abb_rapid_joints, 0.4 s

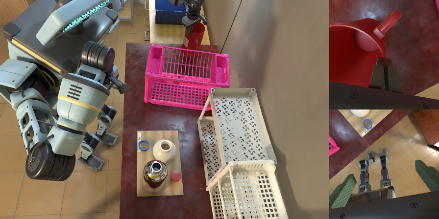R joints 129 40 -60 123 -56 115 -86, 320 -175 485, 0 0 -100, 0 -100 0, 110. L joints 122 87 -105 95 -90 84 -20, 407 570 218, -1 0 -100, -47 -88 0, 4. Torso joints 431. Base. Camera 624 -563 1211, -13 51 -85, 92 38 9
T_ROB_R: MoveAbsJ [128.7,40.5,-59.6,123.4,-55.8,114.9,-86.2], vmax, fine, tool0;
T_ROB_R: g_MoveTo 110.0;
T_ROB_L: MoveAbsJ [121.9,86.9,-105.0,95.0,-90.2,83.8,-19.7], vmax, fine, tool0;
T_ROB_L: g_MoveTo 3.6;
Set_torso [431.1];
Set_base [0.0,0.0,0.0];

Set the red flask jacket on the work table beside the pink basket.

T_ROB_L: MoveAbsJ [128.2,86.3,-94.8,94.3,-88.5,100.0,-12.6], vmax, fine, tool0;
T_ROB_L: g_MoveTo 0.4;
Set_base [0.0,-0.2,0.0];
